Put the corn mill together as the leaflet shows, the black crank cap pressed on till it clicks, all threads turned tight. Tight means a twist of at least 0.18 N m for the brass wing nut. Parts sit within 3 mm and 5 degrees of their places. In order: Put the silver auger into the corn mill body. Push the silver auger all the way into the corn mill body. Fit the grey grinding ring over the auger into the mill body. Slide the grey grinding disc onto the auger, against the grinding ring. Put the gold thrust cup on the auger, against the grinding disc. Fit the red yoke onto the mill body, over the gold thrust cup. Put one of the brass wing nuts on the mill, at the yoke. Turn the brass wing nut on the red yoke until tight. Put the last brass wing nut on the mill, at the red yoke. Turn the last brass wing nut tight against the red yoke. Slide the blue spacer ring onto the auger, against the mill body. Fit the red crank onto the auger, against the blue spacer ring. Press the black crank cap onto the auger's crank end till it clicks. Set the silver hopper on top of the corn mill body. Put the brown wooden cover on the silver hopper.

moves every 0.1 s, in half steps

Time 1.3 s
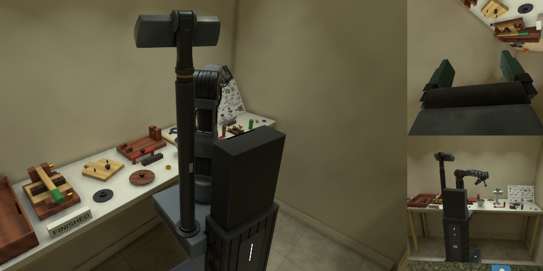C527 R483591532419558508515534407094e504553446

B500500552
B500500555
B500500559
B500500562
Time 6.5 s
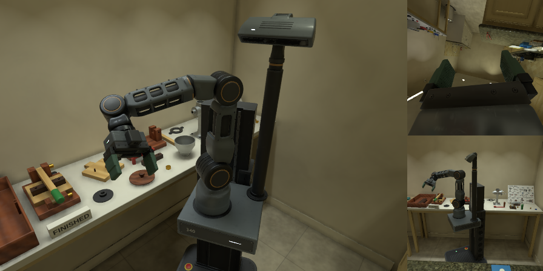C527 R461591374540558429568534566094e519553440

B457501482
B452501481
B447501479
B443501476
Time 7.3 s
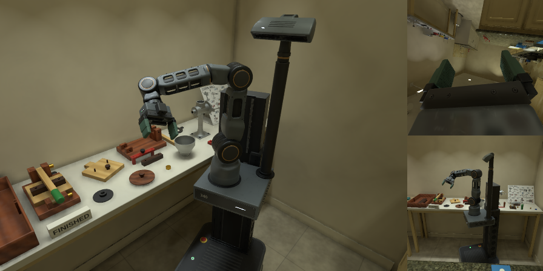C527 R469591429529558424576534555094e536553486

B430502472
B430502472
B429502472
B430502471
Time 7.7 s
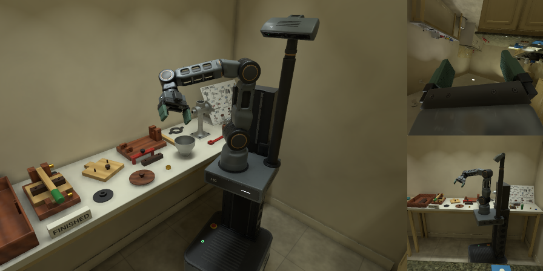C527 R478591463522558421581534548094e550553513

B431502472
B433502473
B436502475
B439502476
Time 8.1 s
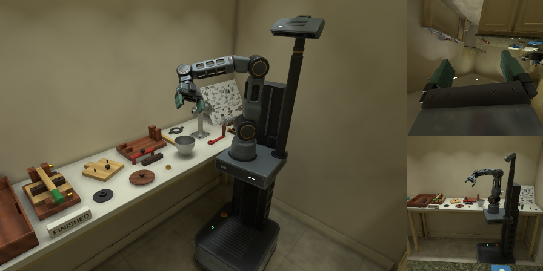C527 R490591495515558420585534541094e566553538

B442501478
B447501480
B452501480
B457501481
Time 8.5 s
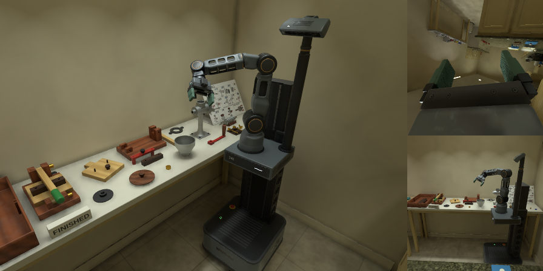C527 R502591519510558419587534535094e580553557

R500502498 B462501485
B469501488
B475501491
B482500494
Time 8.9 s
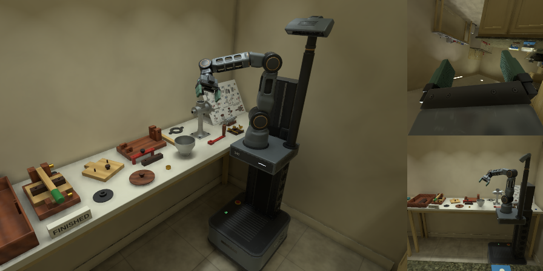C527 R510591533506558419589534531094e590553568

B488500496
R498500498
hold
hold
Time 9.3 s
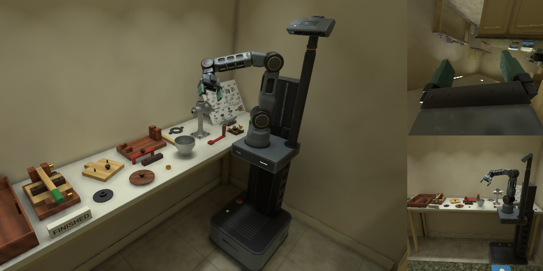C527 R511591536506558419589534531094e592553571

hold
hold
hold
R509510517500500500464 B500500500
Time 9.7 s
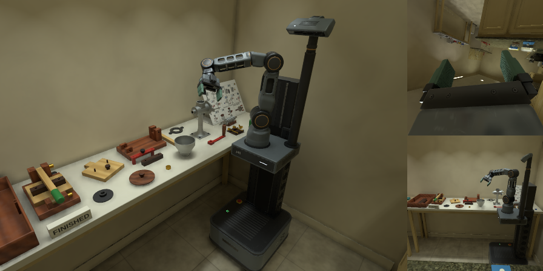C527 R511591536506558419589534531094e592553570

R519520538
R530530556
R541538569
R546542576502502498500
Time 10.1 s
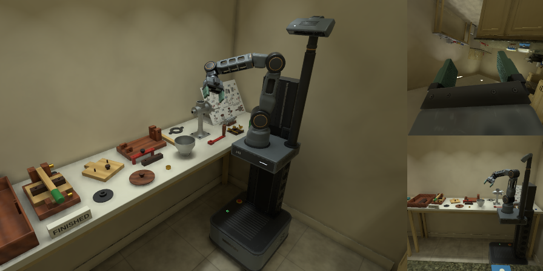C527 R518597547506557418589534530076e596554568

R546544576506508498500
R541542571512516497500
R537538569516524495500
R537540571521528494500
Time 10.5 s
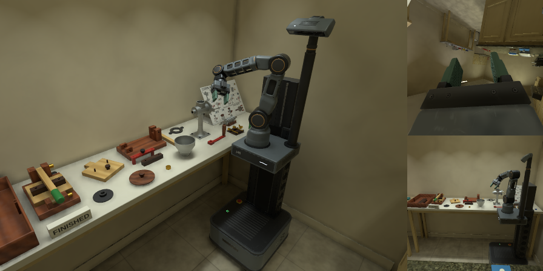C527 R527606563497563422593530521058e600555563

R536542575521530494500
R536542579521530494500
R538544583521528492500
R538546587521528492500
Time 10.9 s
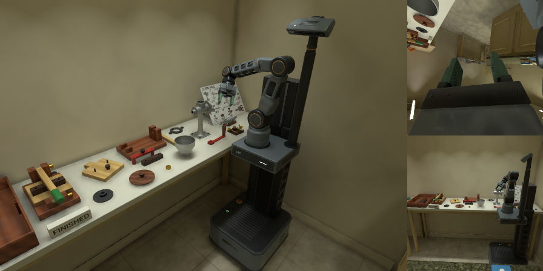C527 R535616580484574434597524504058e601556556

R535548591521528490500
R535546591521526490500
R533546593519526489500
R533546593519526489500
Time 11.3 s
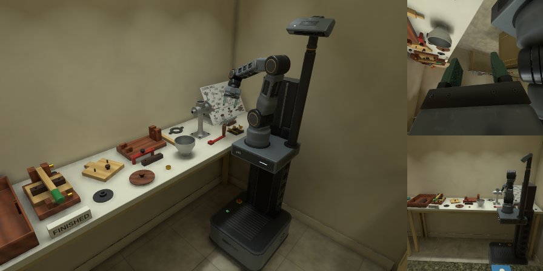C527 R543626600478583449597517486058e593555557

R531546595519524489500
R529546596519522489500
R527546596517522489500
R525546596517524487500
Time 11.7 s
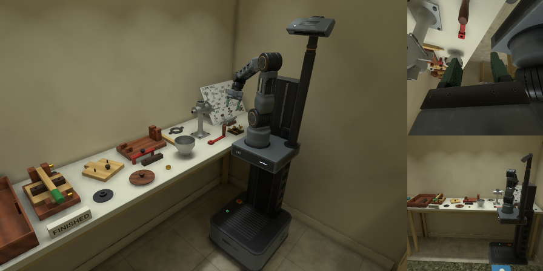C527 R550636621477590464595513471058e586553568

R523546598517524487500
R521546600517522487500
R519546600517522487500
R517544598517520487500
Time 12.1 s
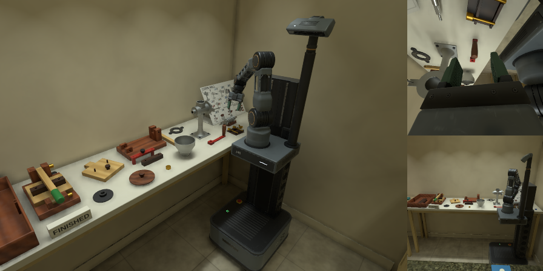C527 R555646642481596478589508456058e582554584

R517544598517520485500
R515546599515522485500
R511546599515524483500
R509548597515524481500
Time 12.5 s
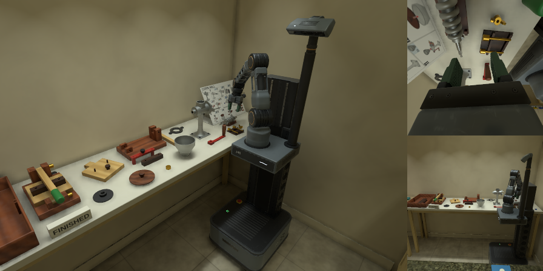C527 R559656664490599491582503442058e579559600

R505546591515522483500
R502542578513516487500
R499536560509510491500
R499528538
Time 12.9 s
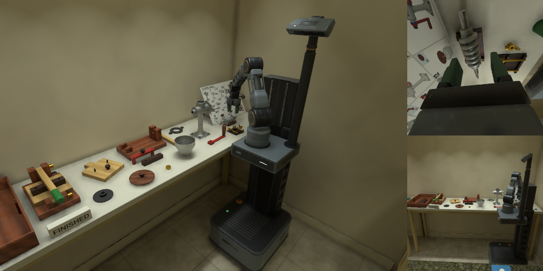C527 R560665680500600499574500433058e575566614

R498520520
hold
hold
hold
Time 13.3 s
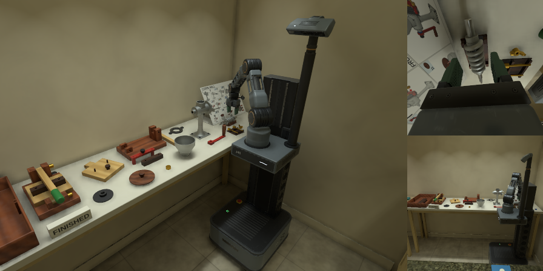C527 R560668683500600500574500433058e575568617

hold
hold
R498516502
R498532502502502500500
R498542502
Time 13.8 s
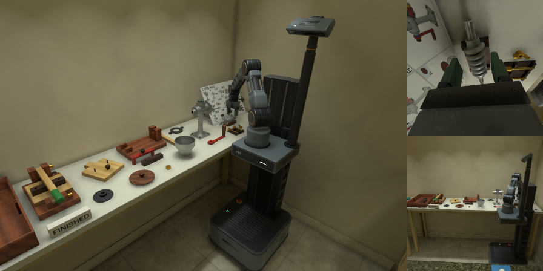C527 R559673683500600501573501432058e574570618

R500544500
R500540500
R500534500
R500524500
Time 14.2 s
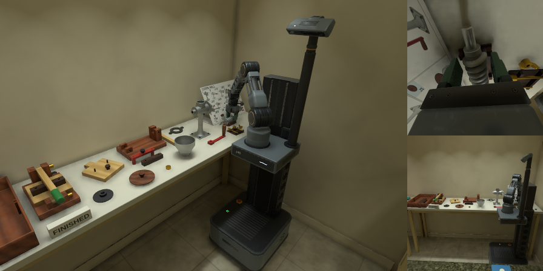C527 R559681683500600501573500432058e573573622

R500516500
R500508500
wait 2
R500502500500500500460
R500502500500500500460
R500502500500500500460
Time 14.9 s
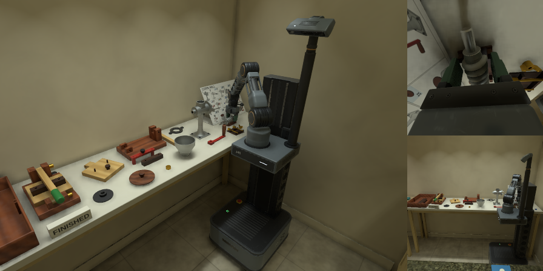C527 R559682683500600501573500432058e573574624

hold
hold
R500502500500500500460
R500502500500500500490
R500502500500500500490
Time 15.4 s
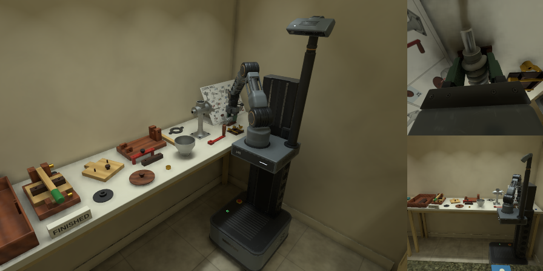C527 R559682683500600501573500432046e573574624

R500492500500500500490
R500474500
R498448500
R496426498
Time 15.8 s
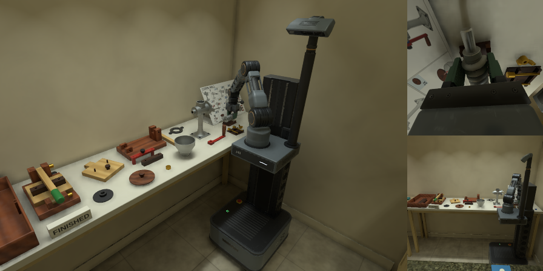C527 R559675683501600501573500432046e574572621

R490410495502502502500
R483402489
R471406480500502504500
R460414473500502504500
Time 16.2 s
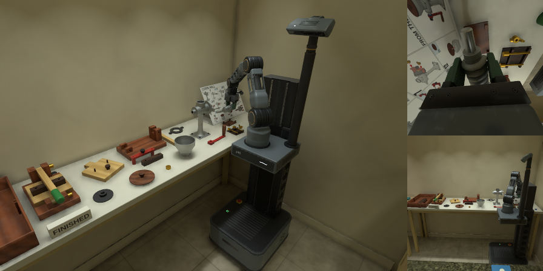C527 R554655680499600502572502431046e575564610

R451424464502502504500
R441436455
R443454456502500504500
R453472460
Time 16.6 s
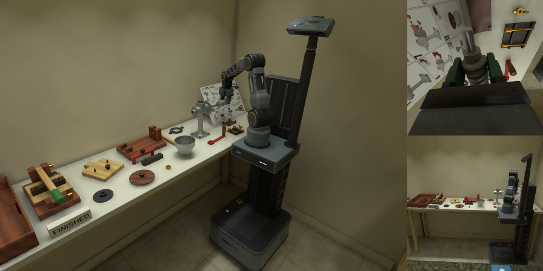C527 R542643671497600504572505431046e574559599

R468486470500502502500
R479492482500502502500
R489496491
R496496496
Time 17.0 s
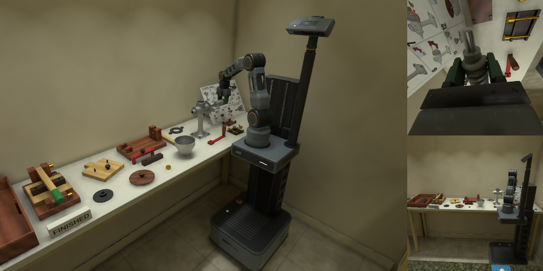C527 R538642667497600505571506430046e574558596

hold
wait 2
R500498500498500502500
hold
hold
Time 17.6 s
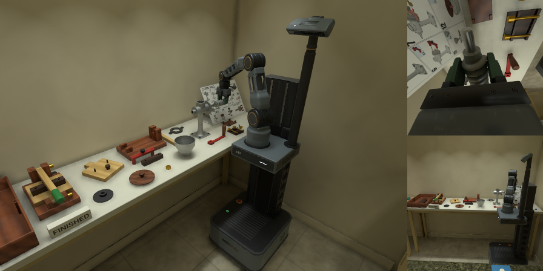C527 R538642667496600504571506430046e573558596

hold
R487494483500500502500
R472494468
R461494457502498502500
